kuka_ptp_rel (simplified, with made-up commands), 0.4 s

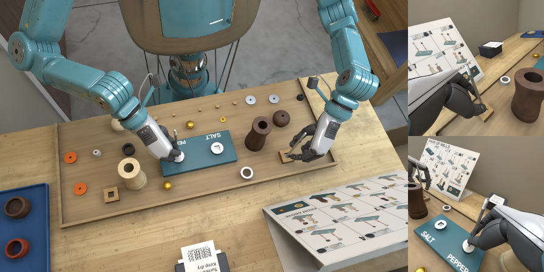R joints 25 40 -33 120 40 -65 46, 446 -129 97, -7 42 -91, 99 16 -1, 0, tips 15 38 124, 16 55 126, 6 44 67. L joints 29 33 -23 97 56 -66 14, 511 176 77, -13 -40 -91, -95 30 1, 8, tips 15 -30 125, 15 -63 126, 6 -43 74. Torso joints 341. Base. Camera 735 -155 819, -39 13 -91, 24 97 4

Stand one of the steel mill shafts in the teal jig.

R: PTP_REL {A1 0.29, A2 0.86, A3 0.69, A4 0.34, A5 1.27, A6 -0.25, A7 -0.23}
R: GRIP(0.5)
R: SET_thumb({thumb_x -0.2, thumb_y -5.5, thumb_z 1.1})
R: SET_index({index_x -0.1, index_y 5.5, index_z 1.2})
L: PTP_REL {A1 0.04, A2 0.07, A3 -0.07, A4 -0.15, A5 0.37, A6 0.23, A7 -0.73}
L: GRIP(0.0)
L: SET_thumb({thumb_x 0.1, thumb_y -4.2, thumb_z 0.1})
L: SET_index({index_x 1.0, index_y 5.5, index_z 0.2})
